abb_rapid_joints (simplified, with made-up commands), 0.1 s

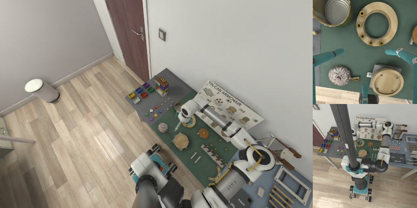R joints 108 10 -101 97 -79 80 14, 429 111 889, -1 -1 -100, -34 -94 1, 117, tips 0 -66 199, 56 33 199, -56 33 199. Torso joints 275. Base. Camera 109 42 1779, 30 33 -89, 74 -68 0
MoveAbsJ [108.0,10.1,-101.1,96.7,-78.9,80.5,14.2], v10, fine, tool0;
g_MoveTo 117.4;
Set_thumb [0.0,-65.5,199.5];
Set_index [56.0,32.5,199.2];
Set_middle [-56.2,32.8,199.4];
Set_torso [274.6];
Set_base [0.0,0.0,0.0];

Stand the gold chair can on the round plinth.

MoveAbsJ [107.4,3.5,-100.1,84.3,-77.7,82.2,8.6], v500, fine, tool0;
g_MoveTo 118.1;
Set_thumb [0.0,-65.8,198.9];
Set_index [56.5,33.0,199.0];
Set_middle [-56.7,33.1,199.3];
Set_base [0.1,-0.2,0.0];
